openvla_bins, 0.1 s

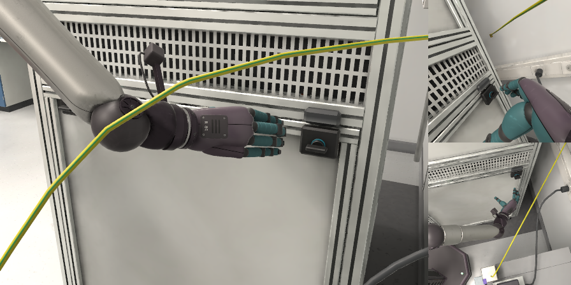R 50 -24 725, 31 11 94, 95 -4 -31, 96, tips 15 -12 123, 21 106 124, 4 106 125, -13 107 122, -28 104 102. Camera 1529, 0 -93 -38

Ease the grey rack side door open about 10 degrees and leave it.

140 133 131 142 130 129 255 128 128 128 128 128 128 128 128 128 128 128 128 128 128 128
